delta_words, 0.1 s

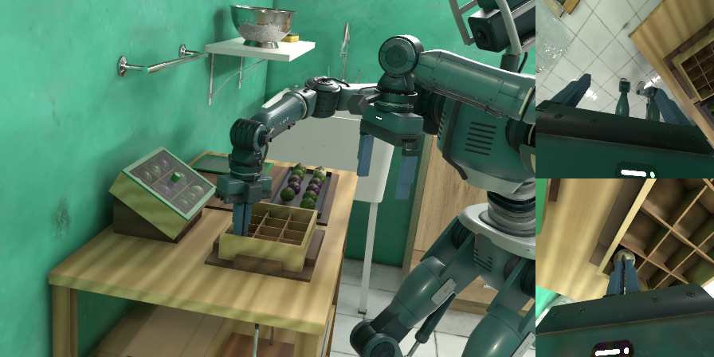R -13 493 1194, 0 100 0, 84 0 55, 4. L 220 288 970, 0 100 0, -39 0 92, 110. Base. Camera 1318, 3 30 95, 100 -9 0

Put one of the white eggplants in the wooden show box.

R right 0 open 9
